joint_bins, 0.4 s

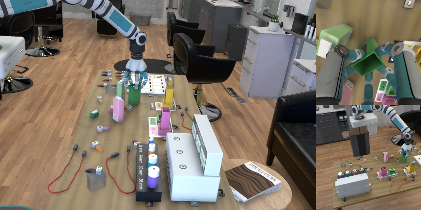R joints -30 68 59 0 53 83, 658 347 105, 0 0 -100, 60 -80 0, 35, tips 0 -26 146, 34 -10 146, 13 21 146, -14 21 145, -33 -11 146. Torso joints 846. Camera 517 -1210 703, 16 90 -41, 99 -13 8

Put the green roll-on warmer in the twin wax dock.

137 112 134 128 139 88 32 128 128 128 128 128 128 128 127 128 127 128 128 128 128 128 128
